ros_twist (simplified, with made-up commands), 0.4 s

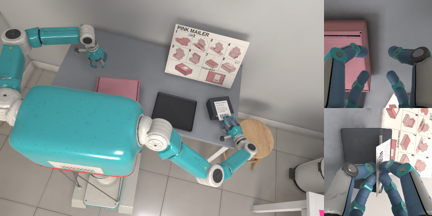R 276 -657 77, 86 43 -28, 50 -58 65, 9, tips 0 -11 123, 12 0 123, 0 11 123, -9 0 123. L 457 67 156, -1 -15 -99, 66 75 -11, 44, tips 0 28 123, 28 0 123, 0 -29 123, -28 0 123. Base. Camera -271 -241 1256, 43 -5 -90, 11 -99 10

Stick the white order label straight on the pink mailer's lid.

right_twist: {linear: {x: 0.000, y: 0.000, z: 0.000}, angular: {x: 0.00, y: 0.00, z: 0.00}}
right_gripper: {position: 0.000}
right_thumb: {thumb_x: 0.000, thumb_y: 0.011, thumb_z: 0.000}
right_index: {index_x: -0.011, index_y: 0.000, index_z: 0.001}
right_middle: {middle_x: 0.000, middle_y: -0.005, middle_z: 0.000}
right_ring: {ring_x: 0.007, ring_y: 0.000, ring_z: 0.002}
left_twist: {linear: {x: 0.000, y: 0.000, z: 0.000}, angular: {x: 0.00, y: 0.00, z: 0.00}}
left_gripper: {position: 0.044}
left_thumb: {thumb_x: 0.000, thumb_y: 0.000, thumb_z: 0.000}
left_index: {index_x: 0.000, index_y: 0.000, index_z: 0.000}
left_middle: {middle_x: 0.000, middle_y: 0.000, middle_z: 0.000}
left_ring: {ring_x: 0.000, ring_y: 0.000, ring_z: 0.000}
cmd_vel: {linear: {x: 0.000, y: 0.000}, angular: {z: 0.000}}
